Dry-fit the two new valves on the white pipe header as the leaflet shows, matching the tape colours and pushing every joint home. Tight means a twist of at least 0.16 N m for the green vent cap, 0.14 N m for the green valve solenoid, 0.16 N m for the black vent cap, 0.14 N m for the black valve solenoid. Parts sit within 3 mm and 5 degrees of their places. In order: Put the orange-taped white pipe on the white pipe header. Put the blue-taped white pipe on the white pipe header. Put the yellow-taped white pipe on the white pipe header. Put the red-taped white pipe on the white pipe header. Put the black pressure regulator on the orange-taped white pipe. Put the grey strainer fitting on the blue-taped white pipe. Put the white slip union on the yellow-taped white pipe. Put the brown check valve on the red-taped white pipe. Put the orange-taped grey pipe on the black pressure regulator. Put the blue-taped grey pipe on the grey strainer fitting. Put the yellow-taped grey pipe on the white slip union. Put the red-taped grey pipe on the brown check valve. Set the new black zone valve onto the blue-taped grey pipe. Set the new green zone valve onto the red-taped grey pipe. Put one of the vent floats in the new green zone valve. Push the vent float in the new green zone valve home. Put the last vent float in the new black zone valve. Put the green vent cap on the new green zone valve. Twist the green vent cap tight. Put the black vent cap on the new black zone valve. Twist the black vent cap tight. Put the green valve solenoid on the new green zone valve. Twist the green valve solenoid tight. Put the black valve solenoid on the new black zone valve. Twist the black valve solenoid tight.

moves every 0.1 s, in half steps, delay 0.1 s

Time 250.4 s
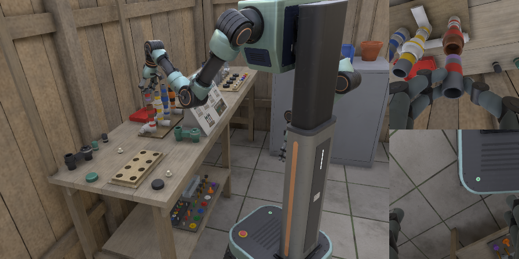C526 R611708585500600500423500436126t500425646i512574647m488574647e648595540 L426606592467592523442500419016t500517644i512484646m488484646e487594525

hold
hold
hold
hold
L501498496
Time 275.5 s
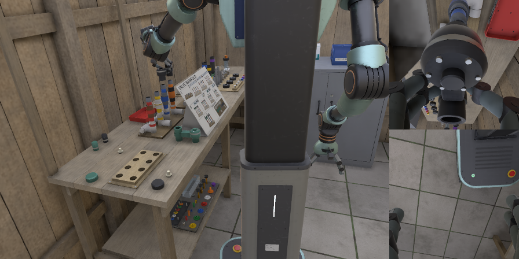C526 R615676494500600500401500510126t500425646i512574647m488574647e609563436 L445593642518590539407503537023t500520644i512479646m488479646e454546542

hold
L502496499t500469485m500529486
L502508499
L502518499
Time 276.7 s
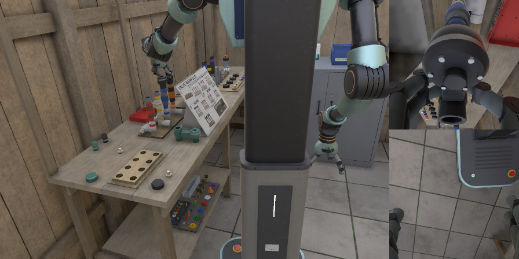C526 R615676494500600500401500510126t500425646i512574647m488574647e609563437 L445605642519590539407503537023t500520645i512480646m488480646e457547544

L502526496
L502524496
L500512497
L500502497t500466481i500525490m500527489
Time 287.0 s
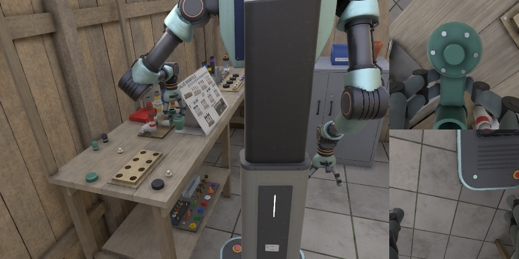C526 R615690494500600500401500510126t500425646i512574647m488574647e609578437 L461633568500600500410500456023t500519645i512479646m488479646e439568492

R502448499e499454496 L502444499e491450502
R502452499e500456497 L502448499e494452502
R502456499e500458500 L502454499e497454500
R502464499e501460504 L502462499e503460498
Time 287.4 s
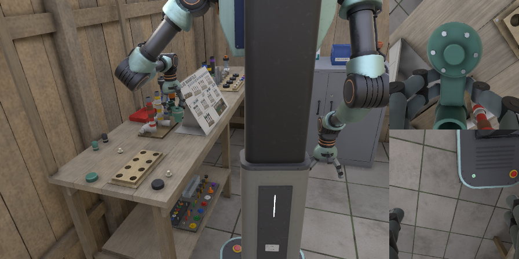C526 R615679494500600500401500510126t500425646i512574647m488574647e609569436 L461623568500600500410500456023t500519645i512479646m488479646e438559492

R502478499e500470507 L502476499e508474497
hold
hold
hold
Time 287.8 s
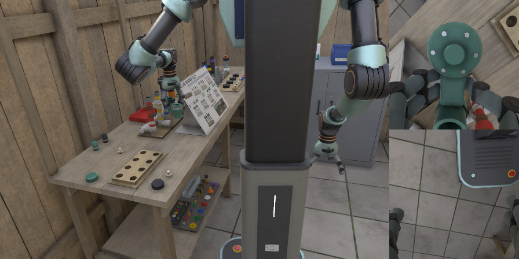C526 R615676494500600500401500510126t500425646i512574647m488574647e609563437 L461619567500600500410500456023t500519645i512479646m488479646e439553492

Lt500467482i500528487
hold
L502484499500504500500
L498464501500508500500
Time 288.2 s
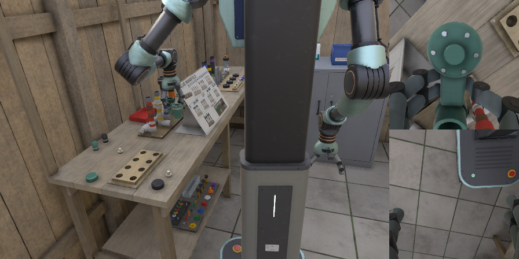C526 R615676494500600500401500510126t500425646i512574647m488574647e609563437 L461619568500600500410500456023t500519645i512479646m488479646e439553492

L490442513500518500500
L474424529499530498500
L463422543500538497500
L454436552500538497500
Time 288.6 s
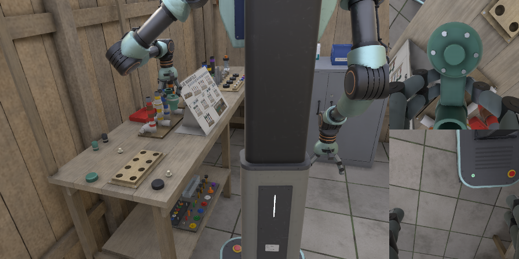C526 R615676494500600500401500510126t500425646i512574647m488574647e609563437 L457607572501600500404501472023t500519645i512479646m488479646e432545496

L451454555500538497500
L449462559499540498500
L446468561500540500500
L446474561500540500500
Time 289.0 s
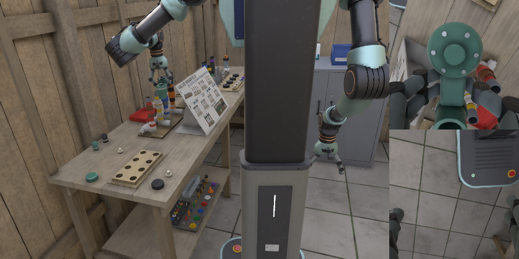C526 R615676494500600500401500510126t500425646i512574647m488574647e609563437 L446598584503600499400503500023t500519645i512479646m488479646e429540505

L441478565500540500500
L436480571500540500500
L446492561500532500500
L467510540501522502500
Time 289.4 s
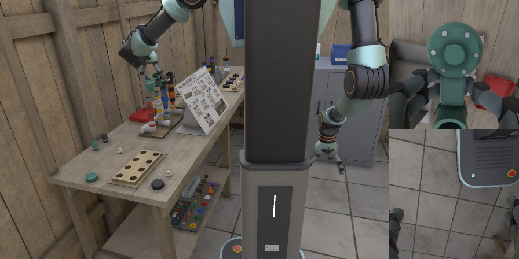C526 R615676494500600500401500510126t500425646i512574647m488574647e609563437 L433594599504600498404504528023t500519645i512479646m488479646e436544520

L482514519501512502500
L495504504
hold
hold
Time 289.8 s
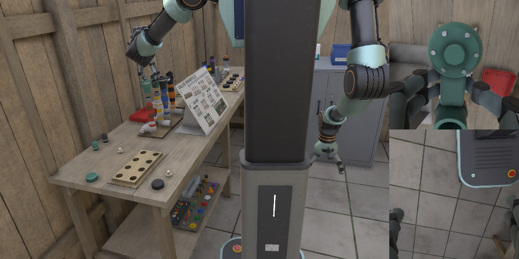C526 R615676494500600500401500510126t500425646i512574647m488574647e609563437 L430597603503600497407504535023t500519645i512479646m488479646e441545526

hold
hold
hold
L505496496
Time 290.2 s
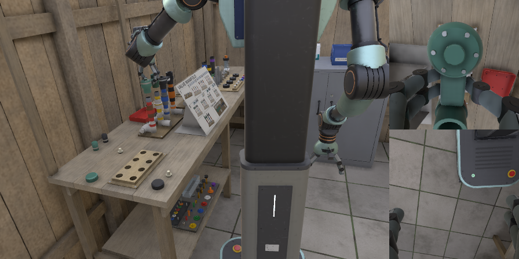C526 R615676494500600500401500510126t500425646i512574647m488574647e609563437 L430597603503600498406504535023t500519645i512479646m488479646e441546526

hold
hold
hold
L500506497500502503500
L499518496
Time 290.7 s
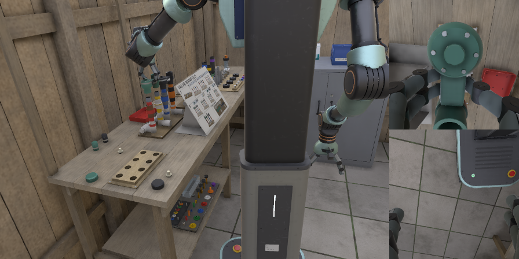C526 R615676494500600500401500510126t500425646i512574647m488574647e609563437 L430597603503600498406504535023t500519645i512479646m488479646e441546526

L502522496
L502520496
L503522498
L503524498501500502500
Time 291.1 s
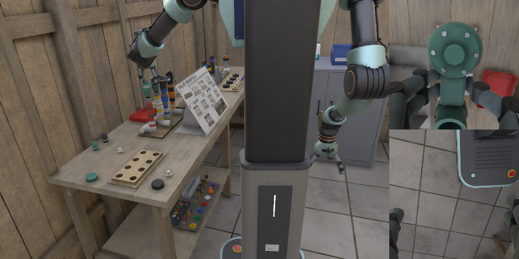C526 R615676494500600500401500510126t500425646i512574647m488574647e609563437 L430602603502600497407503536023t500519645i512479646m488479646e442547526

L503528498
L502532496
L503530498
L503524498t500468483i500528486m500529487
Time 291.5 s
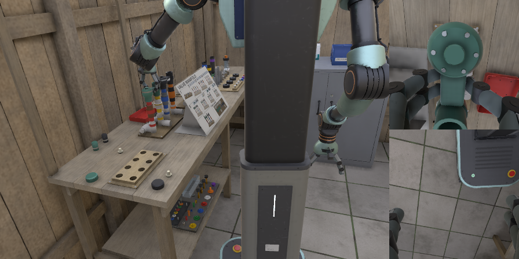C526 R615676494500600500401500510126t500425646i512574647m488574647e609563437 L430609603502600498407502536023t500519645i512479646m488479646e444550526

L502524496
L500522497t500466480i500526489m500528488
L499512498
L500500497
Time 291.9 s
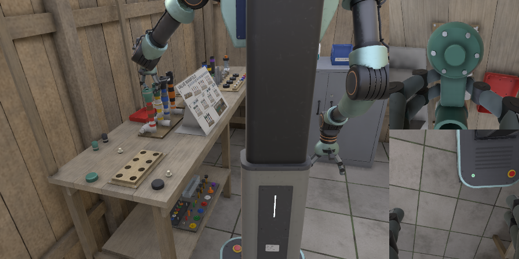C526 R615676494500600500401500510126t500425646i512574647m488574647e609563437 L430609603501600499407501536023t500519645i512479645m488479646e445550526

L500498497
hold
hold
L503496498t500474487i500521492m500522492
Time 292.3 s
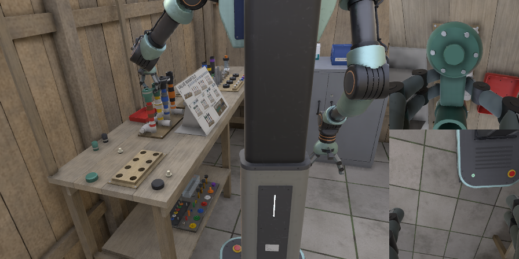C526 R615676494500600500401500510126t500425646i512574647m488574647e609563437 L430609603502600498407502536023t500519644i512479646m488479646e444550526

L502494499t500491497i500507498m500508498
L502492499t500501500i500499500m500499500
L502490499t500502500i500498500m500498500
L502478496t500503500i500497500m500497500
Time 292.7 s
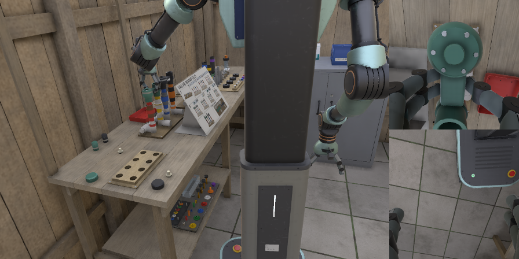C526 R615676494500600500401500510126t500425646i512574647m488574647e609563437 L430609603502600498407502536026t500520645i512478646m488478646e444550526

L500460497t500503500i500496500m500496500
L495434496500494500500t500507500i500495500m500495500
R502500499 L481422494502484499500i500497500m500497500
L447446490503468498500m500498500
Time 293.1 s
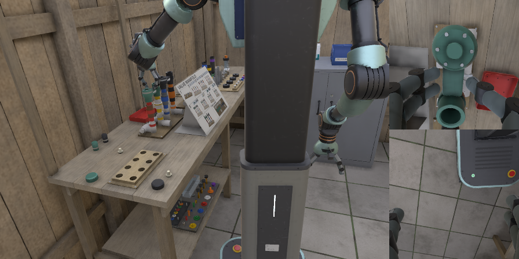C526 R615676494500600500401500510126t500425646i512574647m488574647e609563437 L429601603501600498406502534034t500525645i512473646m488474647e442547526

L417488483506452495500
L410522467508446494500
L417538450509446496500
L432548433510446497500
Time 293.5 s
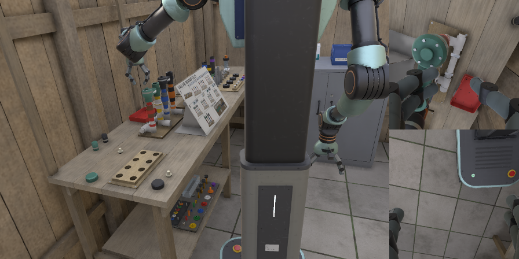C526 R615676494500600500401500510126t500425646i512574647m488574647e609563437 L414597600504600503400504505040t500529645i512472646m488472647e433539522

L447552423512448499500
L462548423512456499500
L471544429513462500500
L475548431513466500500
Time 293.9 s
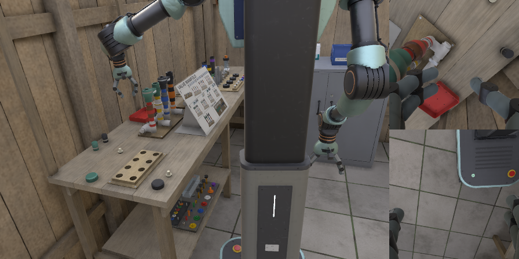C526 R615676494500600500401500510126t500425646i512574647m488574647e609563437 L401608586504599512405507469040t500529645i512472646m488472647e423529506

L478552434513470500500
L479560433514472499500
L483568430516474501500
L483574428515478504500
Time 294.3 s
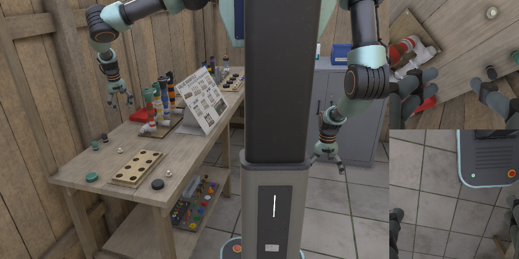C526 R615676494500600500401500510126t500425646i512574647m488574647e609563437 L396619572500598522415512449040t500529645i512472646m488472647e418516498

L486580425516482505500
L489584428516488505500
L492582433516494505500
L495578441514500505500
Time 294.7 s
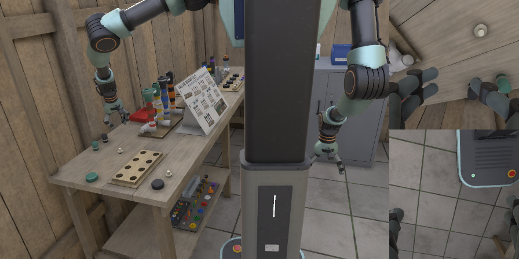C526 R615676494500600500401500510126t500425646i512574647m488574647e609563437 L392636558494594533422517439040t500529645i512472646m488472647e421525488

L499560456508502504500
L501540474504502502500
L502518489501502502500
hold
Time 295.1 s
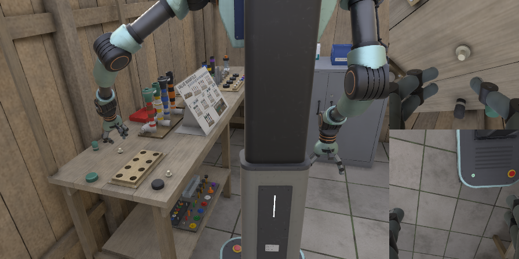C526 R615676494500600500401500510126t500425646i512574647m488574647e609563437 L391649548493591540422519441040t500529645i512472646m488472647e428538482

hold
hold
hold
hold
L498498501
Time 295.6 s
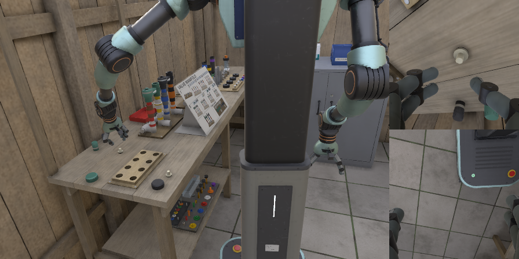C526 R615676494500600500401500510126t500425646i512574647m488574647e609563437 L391650548492591540421519441040t500529645i512472646m488472647e428539481

hold
hold
L503500500m500501500
L503518500502500499500t500496500i500504500m500505500
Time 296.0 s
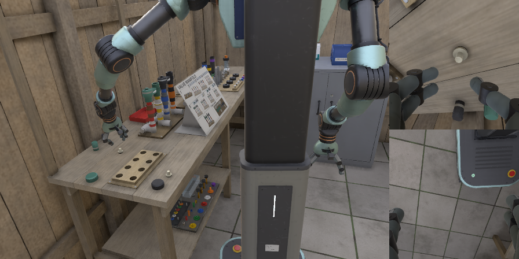C526 R615676494500600500401500510126t500425646i512574647m488574647e609563437 L390650548492591540421519441040t500529645i512472646m488472647e429539482

L503540500
L504546502i500504500m500505500
L504536502t500496500i500504500m500505500
L503522500i500504500m500505500
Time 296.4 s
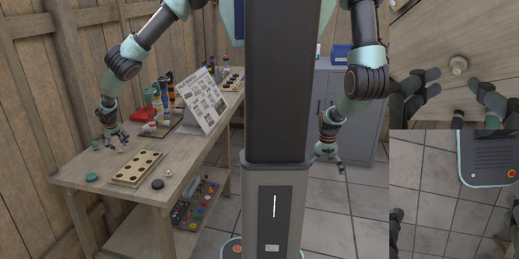C526 R615676494500600500401500510126t500425646i512574647m488574647e609563437 L390658548493591541421520441032t500525645i512476646m488477647e434547485

L502514499t500496500i500504500m500505500
Lt500496500i500504500m500505500
L502500499i500504500m500505500
Lt500497500i500504500m500505500
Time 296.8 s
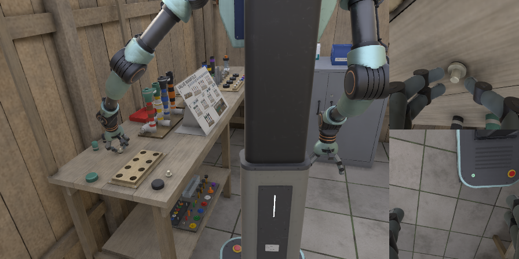C526 R615676494500600500401500510126t500425646i512574647m488574647e609563437 L390661548493591540421520441023t500521645i512480646m488482647e436550488

Lt500497501i500504501m500505500
Lt500497501i500504501m500505500
Lt500496500i500504500m500505500
Lt500495500i500506500m500505500
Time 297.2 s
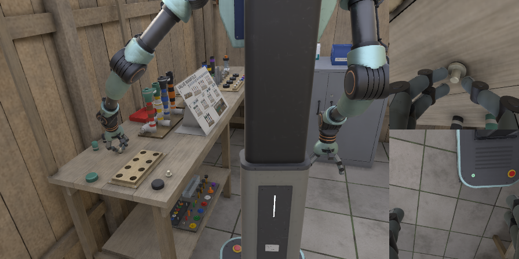C526 R615676494500600500401500510126t500425646i512574647m488574647e609563437 L390661548493591540421520441015t500518646i512485647m488488647e436550488

Lt500495500i500506500m500505500
Lt500495500i500505500m500505500
Lt500495500i500506500m500505500
Lt500497499i500503499m500502499
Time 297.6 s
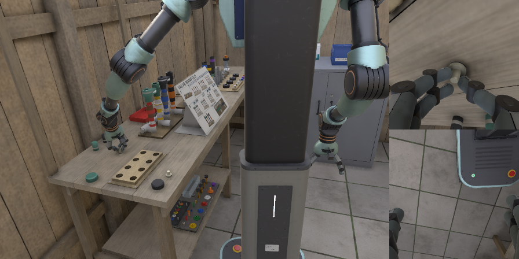C526 R615676494500600500401500510126t500425646i512574647m488574647e609563437 L390661548493591540422520441005t500513646i512489647m488493647e436550488

Lt500493496i500507496m500504497
Lt500489494i500511494m500507496
hold
L503494500t500490496i500513495m500505498
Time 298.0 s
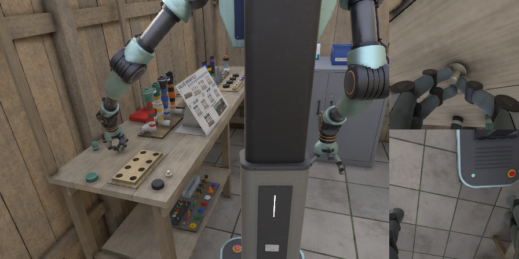C526 R615676494500600500401500510126t500425646i512574647m488574647e609563437 L390661548493591540421520441000t500510644i512489647m488499644e436550488

L500478500
L498458501
L500428507500506500500
L506404518500512500500
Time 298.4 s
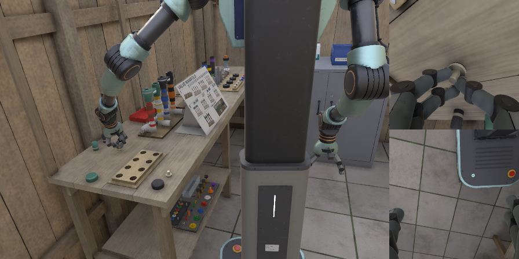C526 R615676494500600500401500510126t500425646i512574647m488574647e609563437 L390655548493591540421520441000t500510644i512489647m488500643e433546485

L510394537500516500500
L515402556500520500500
L518410577500522500500
L521422587502524499500
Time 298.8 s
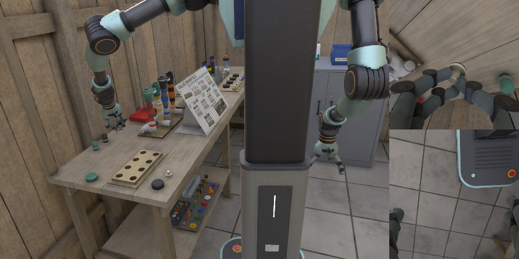C526 R615676494500600500401500510126t500425646i512574647m488574647e609563437 L392634557498591541414519452000t500510644i512489647m488500643e421524486

L520430590502526499500
L523432590500526500500
L529432588500526500500
L537430589500528500500
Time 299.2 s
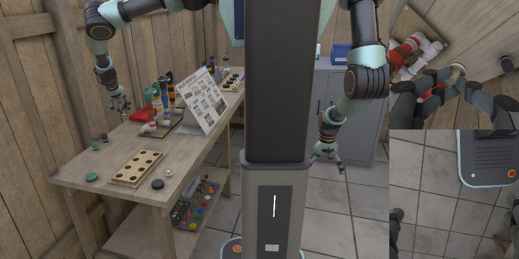C526 R615676494500600500401500510126t500425646i512574647m488574647e609563437 L397620576505591540407520468000t500510644i512489647m488500643e417514497

L545432586500528500500i500514494
L553434580500528500500
L561434574502528499500
L566434568502526499500
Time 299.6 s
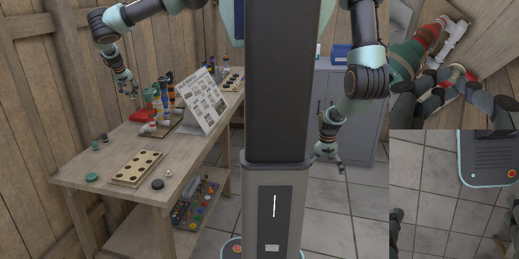C526 R615676494500600500401500510126t500425646i512574647m488574647e609563437 L408606594514591538403520488000t500510644i512489647m488500643e419518501

L573436563500524500500
L577436562501522502500
L577440559501520502500
L575448556502518499500
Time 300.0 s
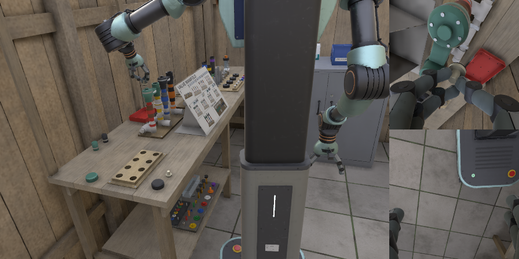C526 R615676494500600500401500510126t500425646i512574647m488574647e609563437 L423593607520591536402519505000t500510644i512489647m488500643e423527507

L560472543502514499500
L536500525500508500500
L517508510
hold
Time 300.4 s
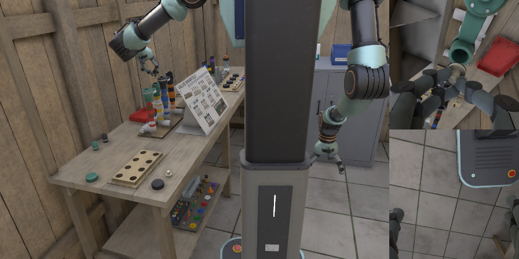C526 R615676494500600500401500510126t500425646i512574647m488574647e609563437 L434589615523591534403520513000t500510644i512489647m488500643e430537516

hold
hold
hold
hold
L503498498
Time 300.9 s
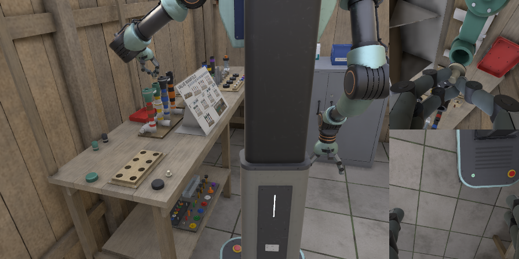C526 R615676494500600500401500510126t500425646i512574647m488574647e609563437 L434589615523591534403520513000t500510644i512489647m488500643e431538516

hold
hold
Li500515493
hold
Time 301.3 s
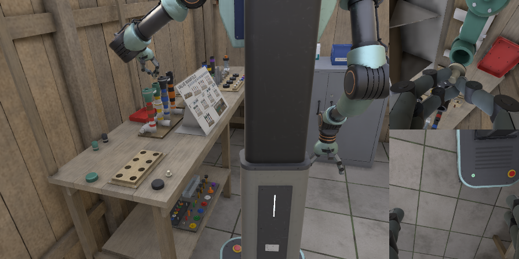C526 R615676494500600500401500510126t500425646i512574647m488574647e609563437 L434589615523591534403520513000t500510644i512489647m488500643e430538516

hold
L500502497496500495500
L498508497493500490500
L498512497493500488500
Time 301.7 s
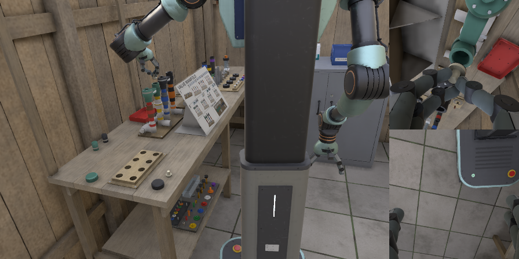C526 R615676494500600500401500510126t500425646i512574647m488574647e609563437 L434590614525591532403522513000t500510645i512489647m488500643e431538516

L499512498493500488500
L500510497
L502506499
L502508496
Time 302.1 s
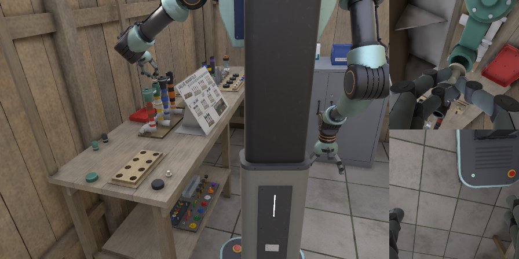C526 R615676494500600500401500510126t500425646i512574647m488574647e609563437 L433593614531591528405529512000t500510645i512489647m488500643e433540520

L502508496
L503510498
L503514498
L502514499
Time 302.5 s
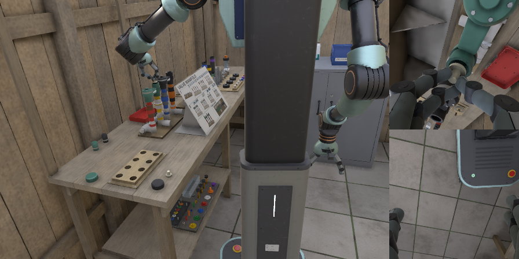C526 R615676494500600500401500510126t500425646i512574647m488574647e609563437 L433595614531591528405529512000t500510645i512489647m488500643e434541520

L502514499
L503508498
Lt500492497
hold
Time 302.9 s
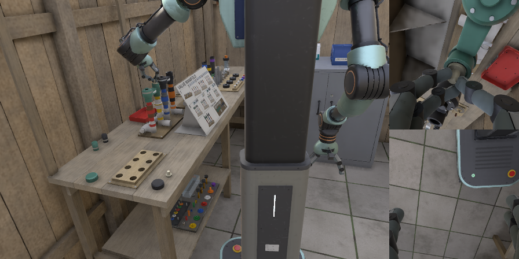C526 R615676494500600500401500510126t500425646i512574647m488574647e609563437 L434597615531590529405529512000t500510645i512490647m488500643e435542521

L499504496
hold
hold
L503498498500500500500
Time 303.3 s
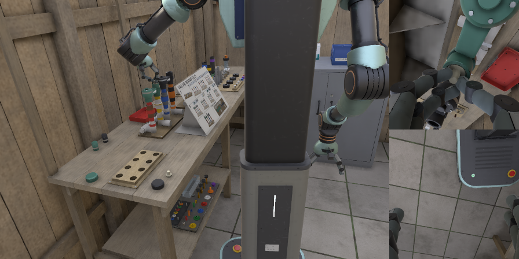C526 R615676494500600500401500510126t500425646i512574647m488574647e609563437 L433598614531591528405529512000t500511645i512490646m488501643e435542521

L503496498
L503494498t500495498i500507497m500501499
Lt500499500i500501500m500499500
L500494497t500502500i500499500m500498500
